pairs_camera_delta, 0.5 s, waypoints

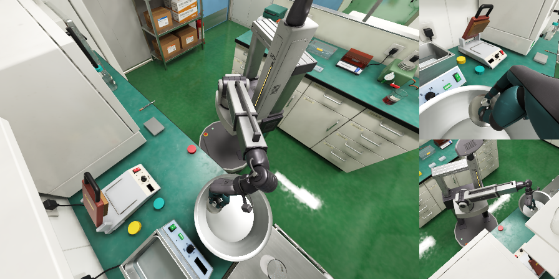R 19 252 578, -21 82 53, -88 -39 26, 0, tips 16 32 122, 16 62 122, 7 33 70, -8 29 64, -17 31 56. Camera 1646, 0 -49 -87

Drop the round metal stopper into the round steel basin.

position x=+43 y=+83 z=+65 rotation rx=-0.6 ry=-2.4 rz=-5.5 grip=-1 thumb thumb_x=+1 thumb_y=+13 thumb_z=-4 index index_x=+1 index_y=-12 index_z=-3 middle middle_x=+0 middle_y=+0 middle_z=+0 ring ring_x=+0 ring_y=+0 ring_z=-2 little little_x=+0 little_y=-1 little_z=+2
